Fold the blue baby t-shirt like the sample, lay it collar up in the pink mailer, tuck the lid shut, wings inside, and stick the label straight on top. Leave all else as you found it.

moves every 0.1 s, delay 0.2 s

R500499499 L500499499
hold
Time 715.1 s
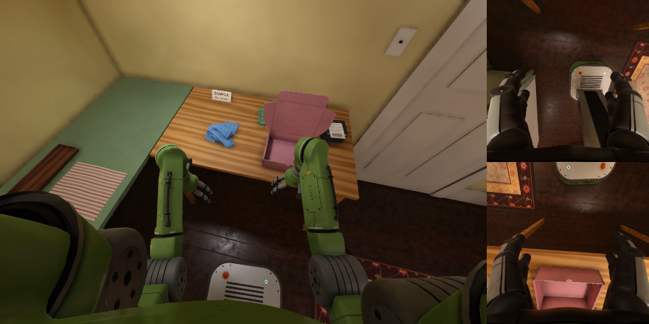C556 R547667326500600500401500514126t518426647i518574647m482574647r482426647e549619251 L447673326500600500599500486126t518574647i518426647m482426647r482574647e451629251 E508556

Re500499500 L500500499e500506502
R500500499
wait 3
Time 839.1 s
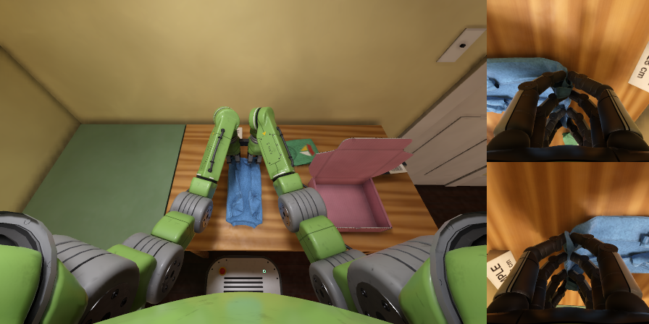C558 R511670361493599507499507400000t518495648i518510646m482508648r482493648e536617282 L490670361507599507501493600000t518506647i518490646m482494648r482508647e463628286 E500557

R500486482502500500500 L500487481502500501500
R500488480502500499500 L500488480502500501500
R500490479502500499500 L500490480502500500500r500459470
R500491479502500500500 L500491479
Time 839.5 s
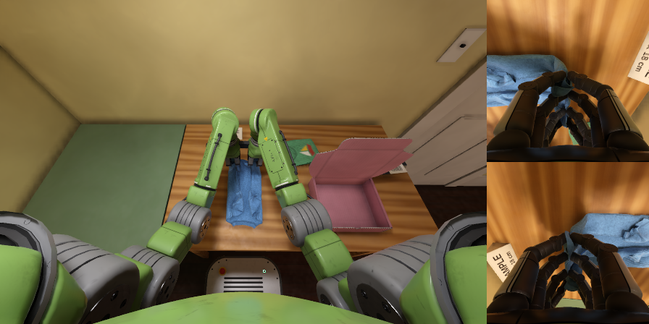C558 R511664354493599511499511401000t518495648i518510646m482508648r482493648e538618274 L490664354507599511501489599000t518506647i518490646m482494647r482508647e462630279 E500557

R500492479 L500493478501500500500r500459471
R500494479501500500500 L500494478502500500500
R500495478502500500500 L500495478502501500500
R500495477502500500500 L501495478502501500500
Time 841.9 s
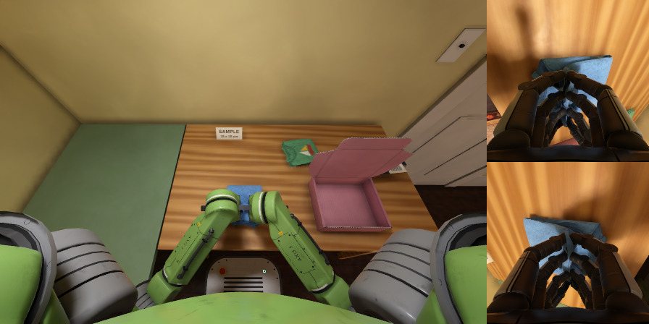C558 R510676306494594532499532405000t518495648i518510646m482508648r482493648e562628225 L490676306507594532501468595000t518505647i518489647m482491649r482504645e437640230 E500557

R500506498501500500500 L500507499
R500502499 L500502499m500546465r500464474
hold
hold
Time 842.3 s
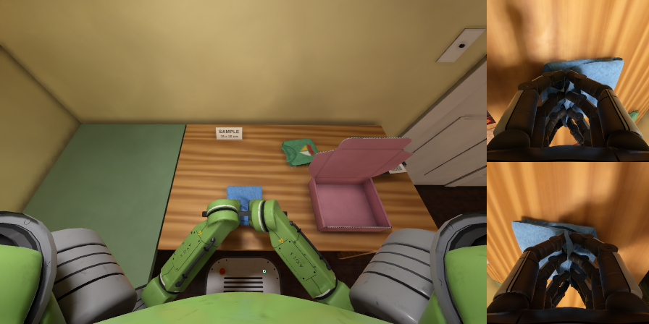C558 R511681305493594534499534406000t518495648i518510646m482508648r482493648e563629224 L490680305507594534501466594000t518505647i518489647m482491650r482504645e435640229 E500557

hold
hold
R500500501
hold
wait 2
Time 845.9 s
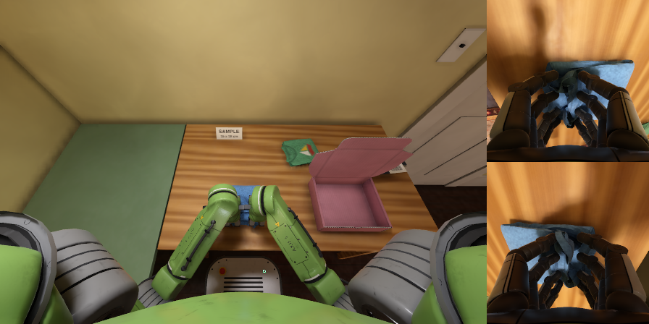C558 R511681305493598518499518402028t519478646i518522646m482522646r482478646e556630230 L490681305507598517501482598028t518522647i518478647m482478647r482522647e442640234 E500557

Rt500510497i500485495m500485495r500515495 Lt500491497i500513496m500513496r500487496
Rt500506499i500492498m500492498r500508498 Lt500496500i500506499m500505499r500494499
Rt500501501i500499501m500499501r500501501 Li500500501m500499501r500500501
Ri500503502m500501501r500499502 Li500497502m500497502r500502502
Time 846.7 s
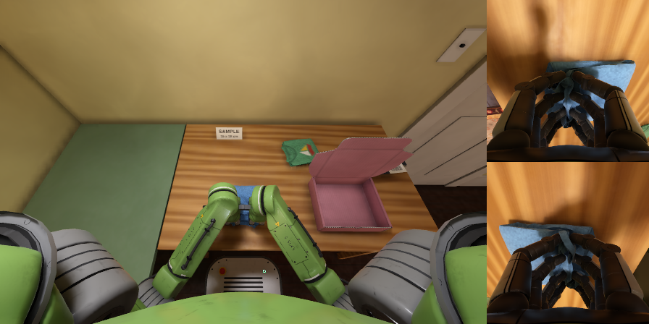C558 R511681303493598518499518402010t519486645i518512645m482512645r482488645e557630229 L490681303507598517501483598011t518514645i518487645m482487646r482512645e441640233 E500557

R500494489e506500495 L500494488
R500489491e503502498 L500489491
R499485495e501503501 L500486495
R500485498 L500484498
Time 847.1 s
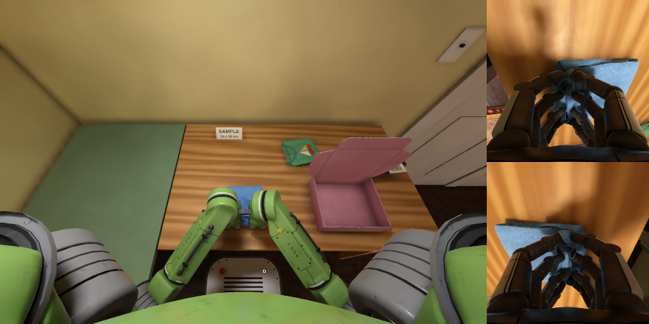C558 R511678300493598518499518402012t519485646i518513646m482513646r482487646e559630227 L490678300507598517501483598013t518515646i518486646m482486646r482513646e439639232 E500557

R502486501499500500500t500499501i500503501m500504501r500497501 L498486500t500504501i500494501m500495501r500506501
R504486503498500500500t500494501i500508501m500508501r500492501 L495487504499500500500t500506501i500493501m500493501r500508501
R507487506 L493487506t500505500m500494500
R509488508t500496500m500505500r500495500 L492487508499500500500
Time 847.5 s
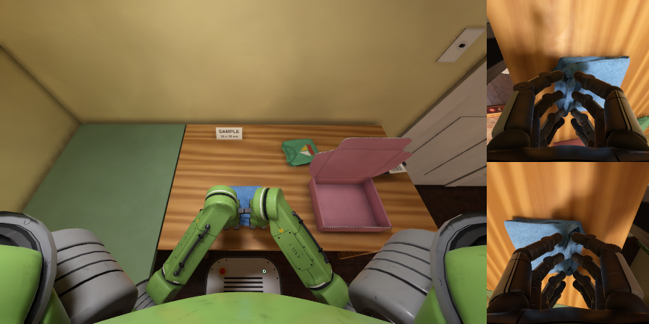C558 R511672300493598517499517401016t519483647i518515647m482516647r482484647e558629228 L489672300507598517501483599020t518518647i518482646m482483647r482517647e440638233 E500557

R510489509499500500500 L490488509498500501500r500501500
R511490510 L489490510
R511491511499500499500 L489492511499500500500
R511493511499500499500 L489493510499500500500
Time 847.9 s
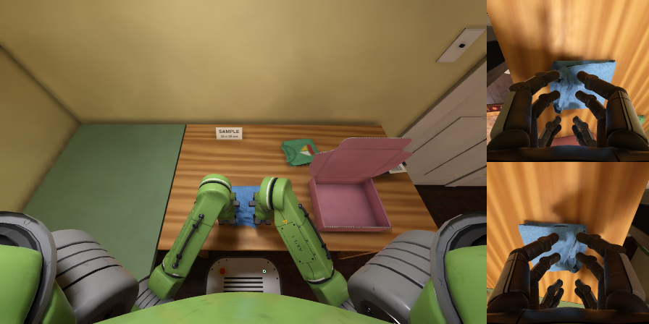C558 R516666304493599515499515401026t519479647i518521647m482521647r482479647e555627229 L484666304507599515501485599025t518521646i518479647m482479646r482521647e443636235 E500557

R510494510498500500500 L489494510499500500500
R510495510498500500500 L490496510498500500500
R510497510498500500500e496499505 L490497510498500500500e505492507
R509497510497500500500 L490497511498500501500
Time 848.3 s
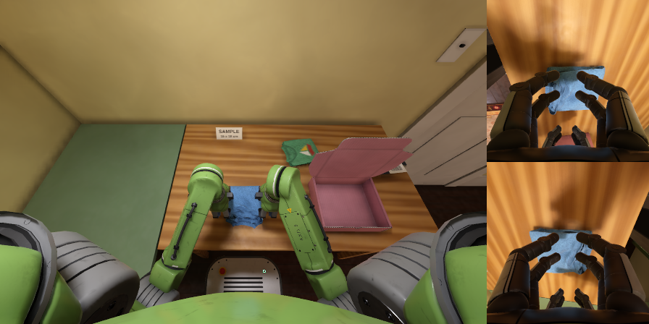C558 R521664309493599512499512401026t519479647i518521647m482521647r482479647e552626232 L480664309508599512501488599026t518521646i518479647m482479646r482521647e446635237 E500557

R510497511497500499500 L490497511497500501500
R510498511498500499500 L490498511497500500500
R510498511498500500500 L490497511498500500500
R510497512497500500500 L490497511498500500500
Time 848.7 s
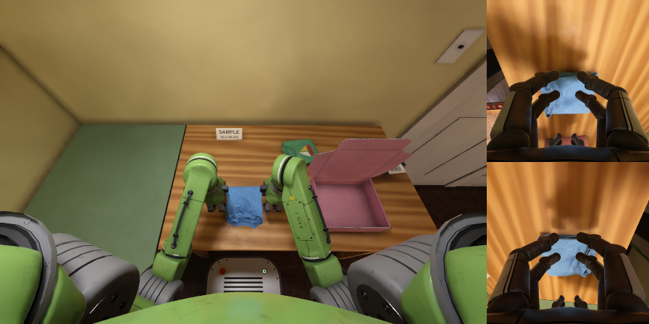C558 R525664313493599508499508400026t519479647i518521647m482521647r482479647e550625237 L476664313507599508501492600026t518521646i518479647m482479646r482521647e448632242 E500557

R510497512497500500500 L490498512498500500500
R511498512498500500500 L490498512498499500500
R511499512498501500500 L489498513497499501500
R511498513498500499500 L489499513497500501500
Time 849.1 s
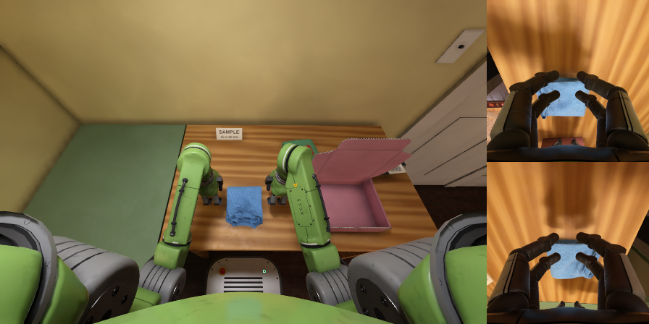C558 R529664318493600504499504400026t519479647i518521647m482521647r482479647e548623243 L471663319507600504501496600026t518521646i518479647m482479646r482521647e450630247 E500557

R510498512498500499500 L490498512498500500500
R508499510498500500500 L492498509499500500500
R505500506 L495499505
L498499502500500500500
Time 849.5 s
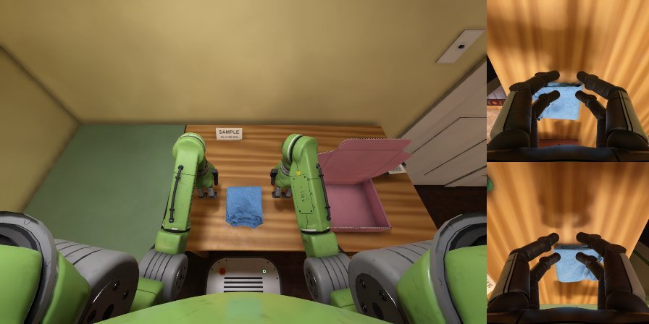C558 R534663324493600500499500400026t519479647i518521647m482521647r482479647e547621249 L467663324507600500501500600026t518521646i518479647m482479646r482521647e451628253 E500557

hold
L500499499
R500499499
R498499500t500498500i500502500m500502500r500498500 L499500499
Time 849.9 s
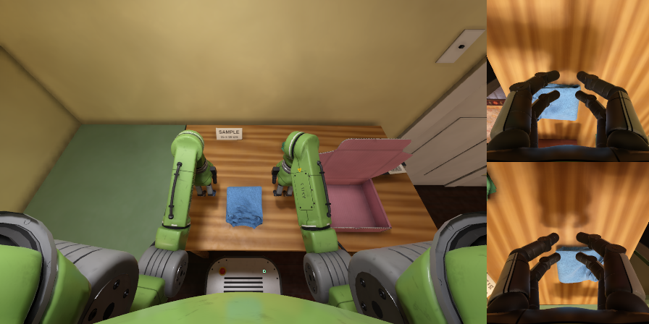C558 R534663324493600500499500400026t519479647i518521647m482521647r482479647e547621250 L467663325507600500501500600026t518521646i518479647m482479646r482521647e451628254 E500557

R492500502500500499500 L498500500
R484500503 L495500500
R478501505500500498500 L492499501
R474502506500500497500 L490499501e499496500
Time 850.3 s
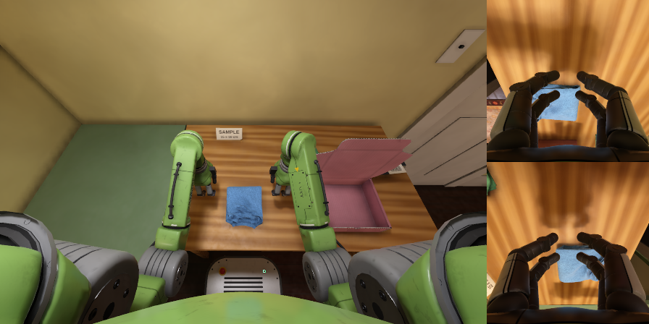C558 R529663325494600500499500400029t519478647i518523647m482522647r482478647e546621252 L465663325507600500501500600026t518521646i518479647m482479646r482521647e450628254 E500557

R472503507 L488500501e499496500
R472504506500500498500 L487500500e498497500
R474505506501500498500 L487500499e498498500
R475506506501500498500 L486499500500500501500e498497500
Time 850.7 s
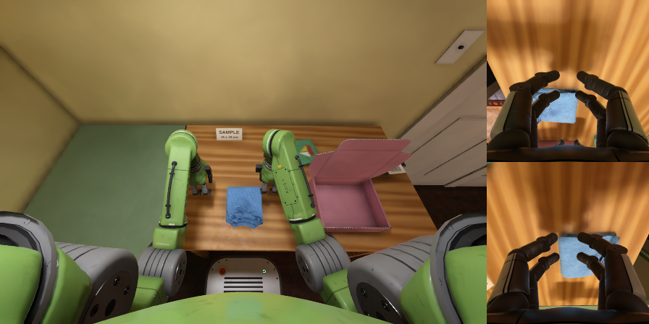C558 R518666329499600499499499400029t519477647i518523647m482523647r482477647e543622258 L460664326507600500501500600026t518521646i518479647m482479646r482521647e450627253 E500557

R475507506 L485499500500500502500e499496500
R475509506 L484499499500500503500e499494498
R477513505 L483500499500500504500e499494498
R479513504 L484499499500500504500e499495498
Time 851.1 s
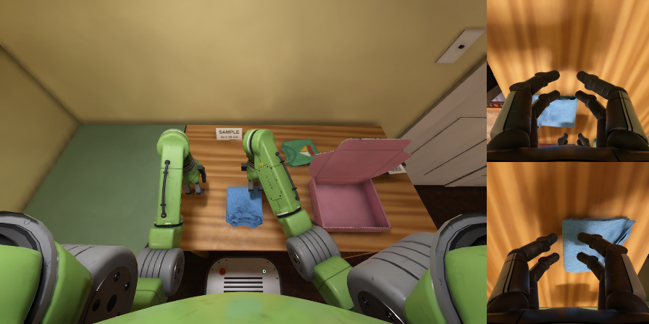C558 R508669331501600500499500400029t519477647i518523647m482523647r482477647e539623263 L454663326505600500501500600026t518521646i518479647m482479646r482521647e449625253 E500557

R484511503 L486499499500500503500e499496498
R490508501 L491499499501500503500
R496504500 L496499499
hold
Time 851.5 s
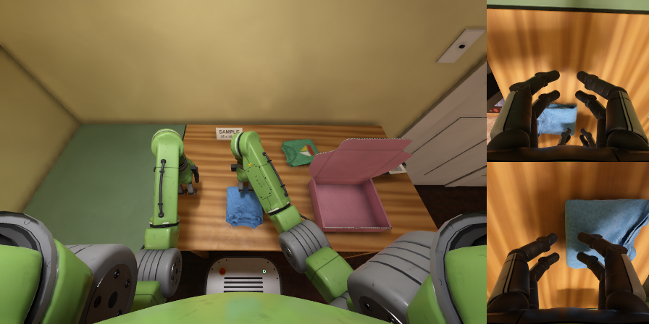C558 R501674333500600500499500400029t519477647i518523647m482523647r482477647e536625266 L448663326500600500501500600026t518521646i518479647m482479646r482521647e449623252 E500557

hold
hold
hold
hold
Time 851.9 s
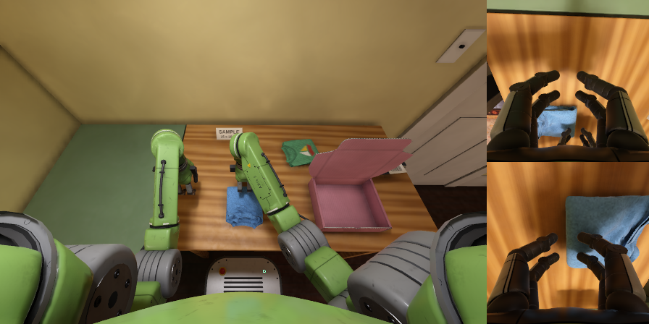C558 R501674333500600500499500400029t519477647i518523647m482523647r482477647e536626266 L448663326500600500501500600026t518521646i518479647m482479646r482521647e449623252 E500557

R501499498 L501500499
hold
L501499499
L501499499
hold
R500500499
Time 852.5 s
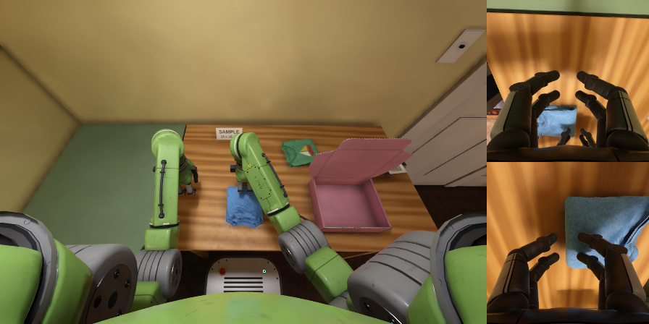C558 R501674333500600500499500400029t519477647i518523647m482523647r482477647e536626266 L448663326500600500501500600026t518521646i518479647m482479646r482521647e449623252 E500557

R500503499
R501507498
R501510498
R501512498
R500512498
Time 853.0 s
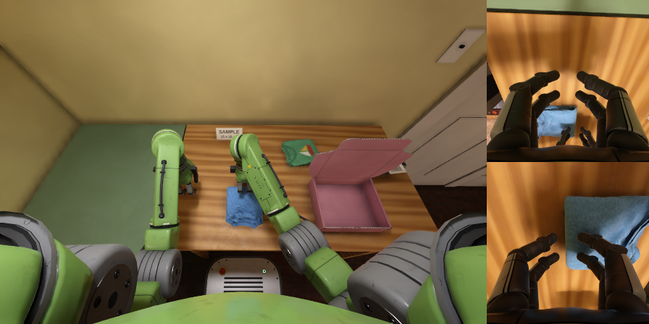C558 R501677333500600500499500400029t519477647i518523647m482523647r482477647e536627265 L448663326500600500501500600026t518521646i518479647m482479646r482521647e449623252 E500557

R500512498
R500513499
R500512499
R501509499
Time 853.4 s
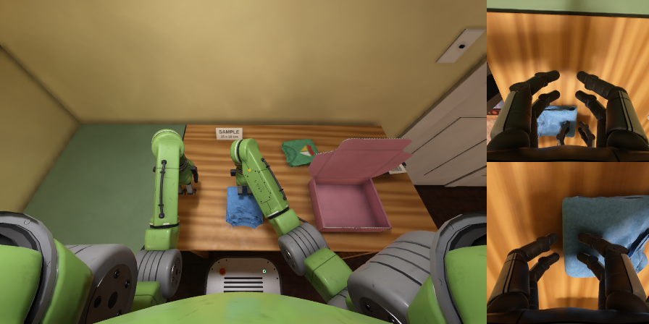C558 R501682332500600500499500400029t519477647i518523647m482523647r482477647e536629265 L448663326500600500501500600026t518521646i518479647m482479646r482521647e449623252 E500557

R501506499
hold
R501504499i500501500
hold
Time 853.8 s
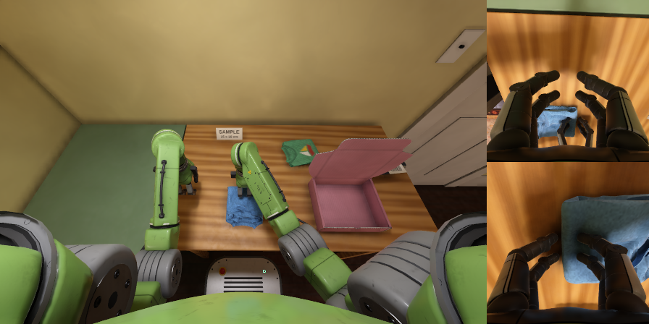C558 R501684333500600500499500400028t519477647i518522646m482522646r482477647e536630265 L448663326500600500501500600026t518521646i518479647m482479646r482521647e449623252 E500557

hold
Rm500501501
hold
R501503498t500505500i500497501m500497501r500505500
R501503496t500506500i500496501
R501503495t500506500m500496501r500505500
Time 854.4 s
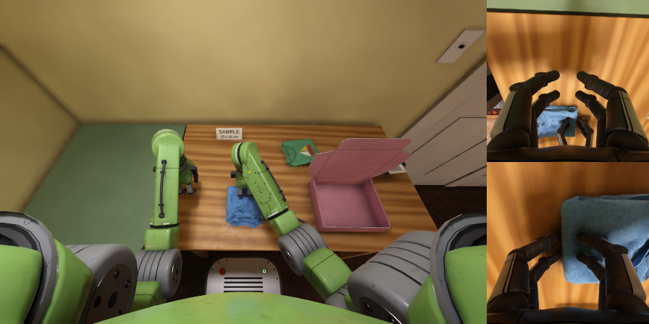C558 R501684333499600500499500400027t519478647i518521646m482522646r482478647e536630265 L448663326500600500501500600026t518521646i518479647m482479646r482521647e449623253 E500557

R501503495t500506500i500496500m500496501r500505500
R501503496t500506500i500495500m500496501r500505500
R501503496t500506500m500496501r500505500
R501503495t500506500i500496501m500496501r500506500
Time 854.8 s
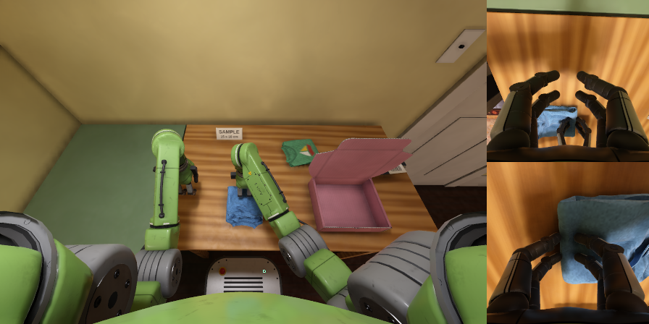C558 R501684332499600500499500400015t519485647i518516646m482517646r482483647e537630264 L448663326500600500501500600026t518521646i518479647m482479646r482521647e449623253 E500557

R501503495t500506500i500496501m500496501r500506500
R501504495t500506499i500496500m500496500r500506499
R501504495t500507499i500494500m500496500r500507499
R501504495t500507499i500494499m500496500r500506499
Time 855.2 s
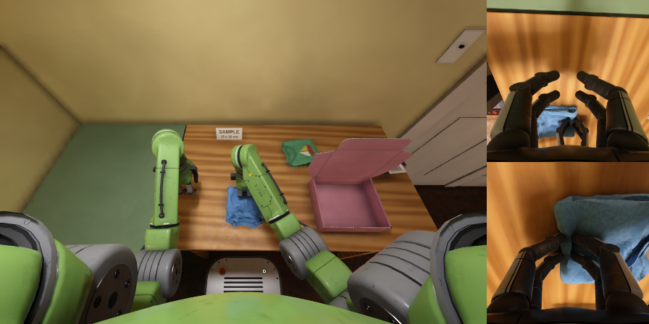C558 R501684330499600500499500400005t519491648i518512647m482512646r482488647e537630263 L448663326500600500501500600026t518521646i518479647m482479646r482521647e449623252 E500557

Rt500502500i500494500m500496501r500506500
Ri500498499r500506499
Rt500502498m500495500r500507499
Rt500508497i500492497m500495498r500508497
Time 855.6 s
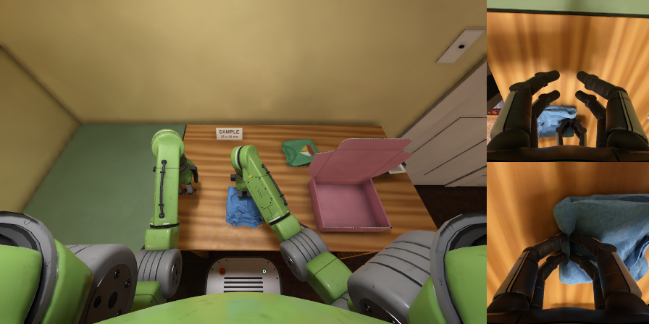C558 R500684330499600501499501400002t518492648i518510648m482509647r482491648e537631262 L448663326500600500501500600026t518521646i518479647m482479646r482521647e449623253 E500557

Rt500519491i500476488m500480489r500524487
Rt500528484i500463477m500467478r500537475
Rt500531479i500458470m500462472r500541469
Rm500462473r500541470
hold
Rm500463474
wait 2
R502500496
R502495496
R501490496
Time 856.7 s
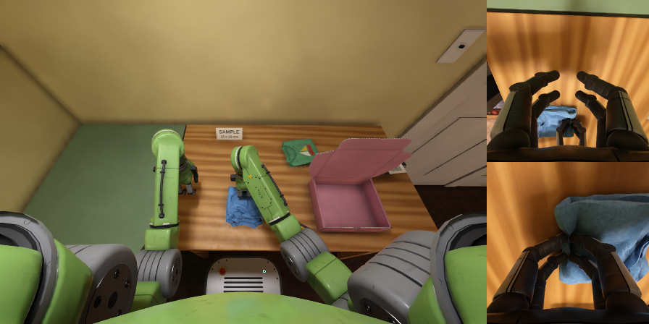C558 R501684329500600501499501400000t518494647i518509647m482507646r482492647e538631262 L448663326500600500501500600026t518521646i518479647m482479646r482521647e449623252 E500557

R500485496
R500483495
R500483493i500459471
R500483492
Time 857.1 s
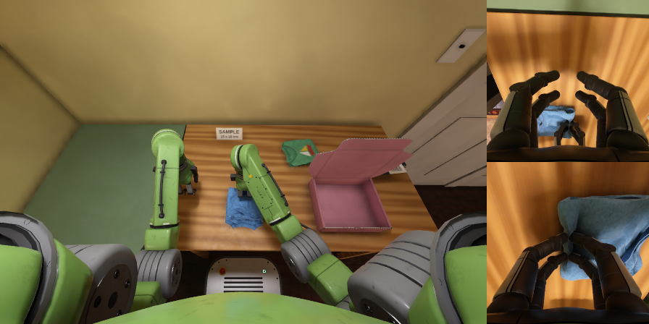C558 R501679328500600500499500400000t518494647i518509647m482507646r482492647e538629261 L448663326500600500501500600026t518521646i518479647m482479646r482521647e449623252 E500557

R501484490
R500485489
R500485489
R501484490
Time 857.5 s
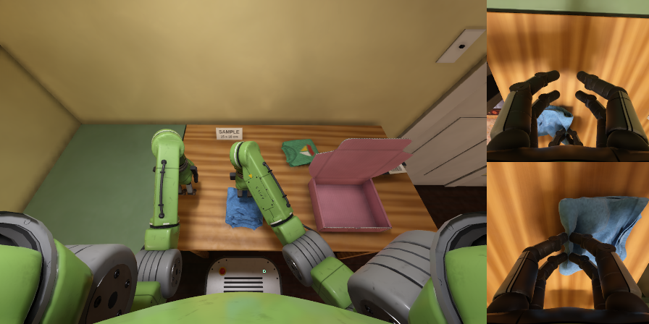C558 R501673324500600501499501400000t518494647i518509647m482507646r482492647e539626258 L448663326500600500501500600026t518521646i518479647m482479646r482521647e449623252 E500557

R501484492
R500484495
R500484497
R500484498
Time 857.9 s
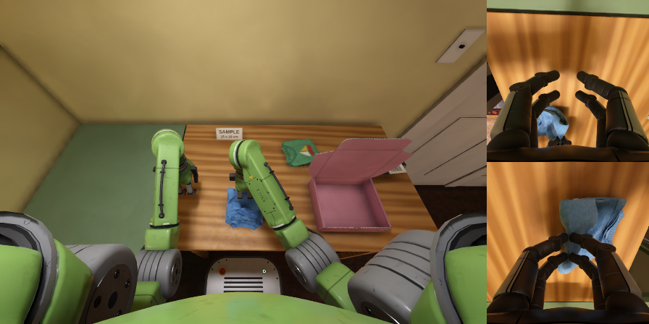C558 R501666321500600501499501400000t518494647i518509647m482507646r482492647e539623257 L448663326500600500501500600026t518521646i518479647m482479646r482521647e449623252 E500557

R500483499
R500482499e499484502 Le500501500
R500482499
R501486499
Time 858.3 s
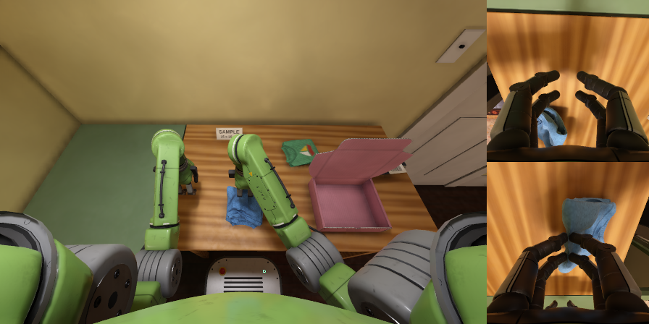C558 R501658320500600500499500400000t518494647i518509647m482507646r482492647e539619257 L448663326500600500501500600026t518521646i518479647m482479646r482521647e449624252 E500557

R501491499
R500494499
hold
hold
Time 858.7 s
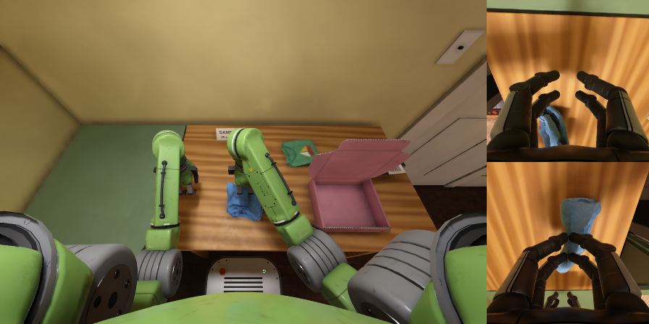C558 R501654320500600500499500400000t518494647i518509647m482507646r482492647e539616258 L448664326500600500501500600026t518521646i518479647m482479646r482521647e449624252 E500557

hold
hold
R501496499 L500496499
R501489499e500489501 L500489499e500489501
R500482499e500481501 L501482499e500481501
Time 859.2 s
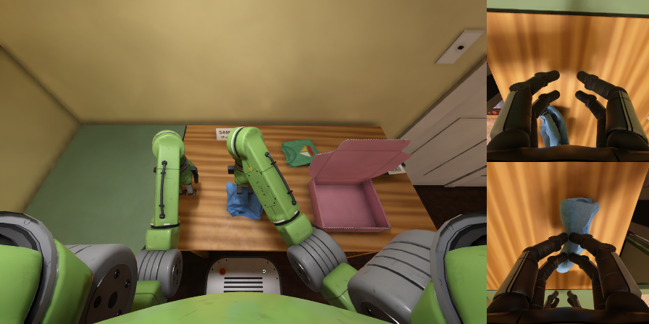C558 R501654320500600500499500400000t518494647i518509647m482507646r482492647e539615258 L448664326500600500501500600026t518521646i518479647m482479646r482521647e449624252 E500557

R500476499e499476501 L501476499e500475501
R500472499e499474501 L500472499e500473501
R501472499e500474501 L500472499e500474502
R501474499e500475501 L500474499e500476501
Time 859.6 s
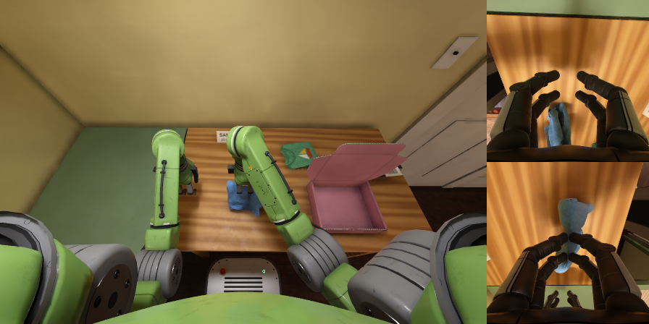C558 R501652320500600500499500400000t518494647i518509647m482507646r482492647e539614258 L448662326500600500501500600026t518521646i518479647m482479646r482521647e449623252 E500557

R500477499e500476500 L501476499e500477501
R500478499e500477500 L501478499e500477501
R501480499e500480500 L500480499e500479501
R501484499e500484500 L500485499e500483500
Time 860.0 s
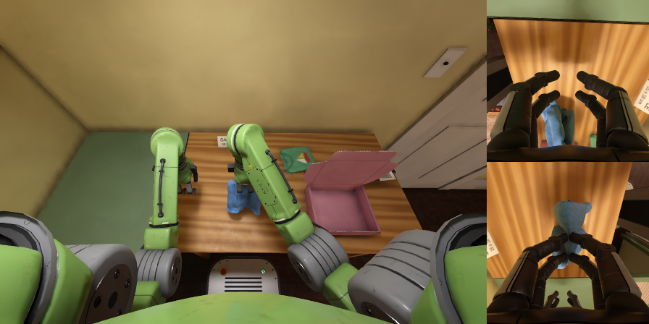C558 R501652320500600500499500400000t518494647i518509647m482507646r482492647e539612258 L448662326500600500501500600026t518521646i518479647m482479646r482521647e449621252 E500557

Re500490500 L500492499e500490500
Le500496501
hold
hold
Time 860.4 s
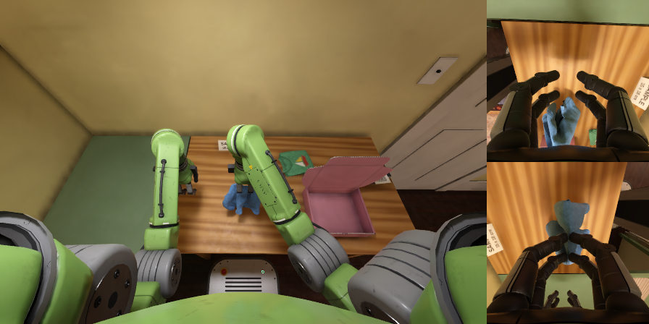C558 R501653321500600500499500400000t518494647i518509647m482507646r482492647e539614258 L448663326500600500501500600026t518521646i518479647m482479646r482521647e449623252 E500557

hold
L501499498
hold
hold
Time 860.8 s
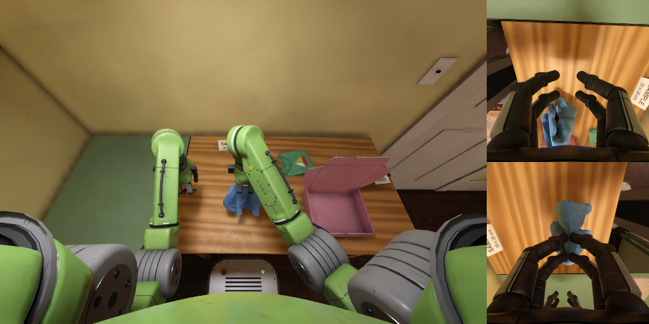C558 R501653320500600500499500400000t518494647i518509647m482507646r482492647e539614258 L448663326500600500501500600026t518521646i518479647m482479646r482521647e449623252 E500557

hold
R500499499
hold
hold
